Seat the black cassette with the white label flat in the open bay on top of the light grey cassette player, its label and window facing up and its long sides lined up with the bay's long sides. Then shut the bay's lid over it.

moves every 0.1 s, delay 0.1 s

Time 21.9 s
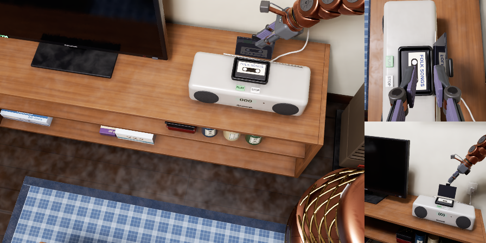C567 R540766426446584511517498598022e603676380

R501523541
R502532524499501500500
R501531505
R498518487
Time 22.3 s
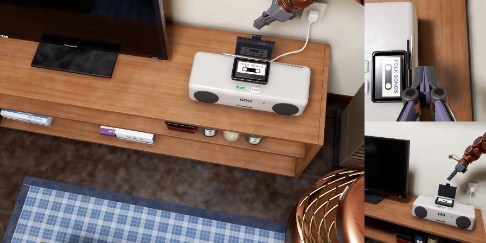C567 R540770443448585509517501599000e600686393

R496505473
R493495462
R490495453
R489502454
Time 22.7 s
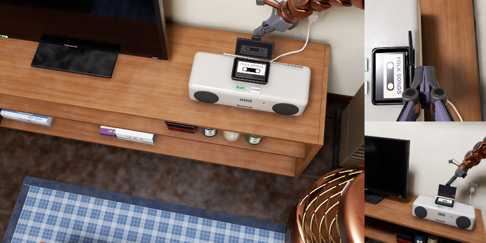C567 R539775436447585509518501598000e600684386

R492514457
R493523462
R494528468
R496530477
